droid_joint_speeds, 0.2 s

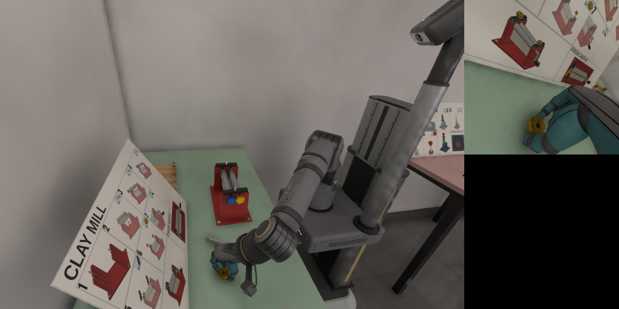R joints -46 42 -1 68 -38 74 102, 498 293 13, 0 0 -100, 71 -71 0, 14, tips 13 21 105, 13 59 105, 5 37 62. Torso joints 386. Base. Camera 567 614 536, -19 -85 -48, -98 19 5

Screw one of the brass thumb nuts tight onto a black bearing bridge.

[0.00, 0.00, 0.00, -0.01, 0.00, 0.00, 0.00, 1.00, 0.005, 0.067, -0.024, 0.010, -0.065, -0.023, 0.000, 0.000, -0.007, 0.000, 0.000, 0.000, 0.00]
